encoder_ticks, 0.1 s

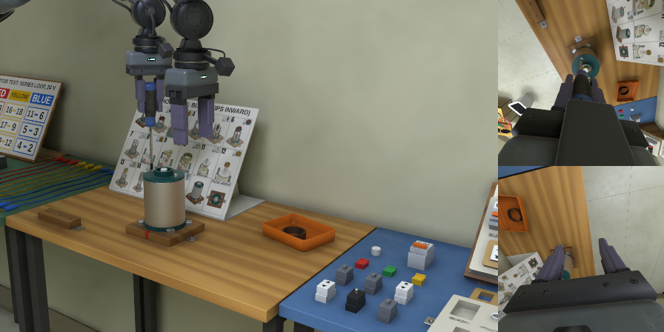R joints 122 56 -122 128 -76 10 47, 383 -277 288, 1 0 -100, -93 -37 -1, 62. L joints 131 -1 -130 107 -41 30 -85, 420 -4 298, -1 1 -100, 98 -19 -1, 30. Torso joints 496. Base. Camera -109 -1184 514, 54 80 -27, 83 -56 1
3436,2682,661,3508,1188,2166,2586,62,3544,2037,566,3266,1585,2386,1082,30,496,0,0,2048

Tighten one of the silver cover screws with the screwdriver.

3436,2682,661,3508,1189,2166,2586,62,3511,2064,608,3260,1521,2373,1333,1,496,0,0,2048
